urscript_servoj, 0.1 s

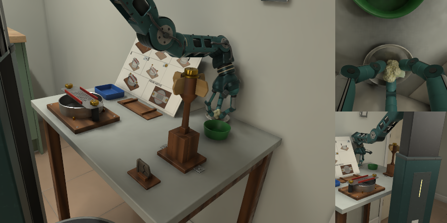R joints -16 36 50 -33 -80 -97, 569 102 27, -5 11 -99, -47 88 12, 25, tips 0 -19 153, 20 11 152, -18 10 152. Torso joints 718. Base. Camera 93 -631 411, 32 85 -42, 95 -32 7
servoj([-0.2875, 0.6311, 0.8706, -0.5714, -1.3981, -1.6996])
rq_move(212)
set_thumb([0.000, -0.019, 0.153])
set_index([0.020, 0.011, 0.152])
set_middle([-0.018, 0.010, 0.152])
set_torso([0.718])
set_base([0.000, 0.000, 0.0000])

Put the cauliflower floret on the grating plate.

servoj([-0.2876, 0.6280, 0.8915, -0.5698, -1.4130, -1.7093])
rq_move(237)
set_thumb([0.000, -0.013, 0.151])
set_index([0.014, 0.008, 0.150])
set_middle([-0.011, 0.006, 0.149])
set_base([0.000, 0.000, 0.0001])
